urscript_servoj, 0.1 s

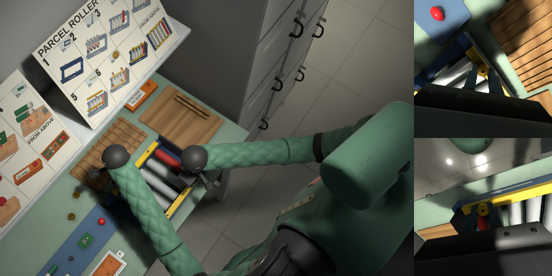R joints 14 16 -50 115 21 -110 54, 505 27 83, 0 -1 -100, -4 100 -1, 23. L joints 12 7 -12 102 9 -111 61, 689 197 85, 1 1 -100, 74 -68 0, 23. Torso joints 934. Base. Camera 129 505 1742, 25 -35 -90, -75 -66 5
servoj([0.2387, 0.2792, -0.8683, 1.9996, 0.3720, -1.9189, 0.9398]) # right
rq_move(201) # right
servoj([0.2075, 0.1245, -0.2019, 1.7788, 0.1628, -1.9440, 1.0633]) # left
rq_move(201) # left
set_torso([0.934])
set_base([0.000, 0.000, 0.0000])

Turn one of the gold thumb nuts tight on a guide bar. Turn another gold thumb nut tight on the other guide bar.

servoj([0.1405, 0.1864, -0.7479, 1.9993, 0.2444, -1.9593, 1.3012]) # right
rq_move(222) # right
servoj([0.2461, 0.2515, -0.3271, 1.7747, 0.3143, -1.9149, 0.6937]) # left
rq_move(222) # left
set_base([0.000, 0.000, -0.0004])
